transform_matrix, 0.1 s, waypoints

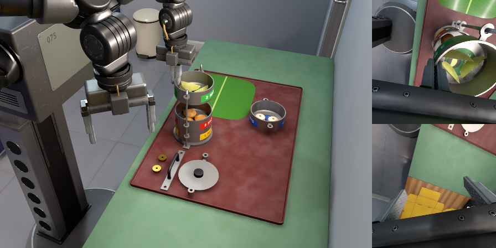R 440 -240 362, 0 0 -100, 76 65 0, 110. L 367 180 216, 0 0 -100, 100 10 0, 3. Base. Camera 789 -718 867, -30 70 -64, 92 40 1
right matrix: -0.647 0.762 0.004 0.440 0.762 0.647 -0.001 -0.240 -0.003 0.003 -1.000 0.362; gripper: 0.110
left matrix: -0.097 0.995 -0.003 0.367 0.995 0.097 -0.004 0.180 -0.003 -0.004 -1.000 0.216; gripper: 0.003
base: 0.000 0.000 0.000

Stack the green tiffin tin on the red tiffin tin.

right matrix: -0.647 0.762 0.004 0.441 0.762 0.647 -0.001 -0.241 -0.003 0.002 -1.000 0.361
left matrix: -0.106 0.994 -0.003 0.367 0.994 0.106 -0.006 0.180 -0.006 -0.004 -1.000 0.168; gripper: 0.000
base: 0.000 0.000 0.001
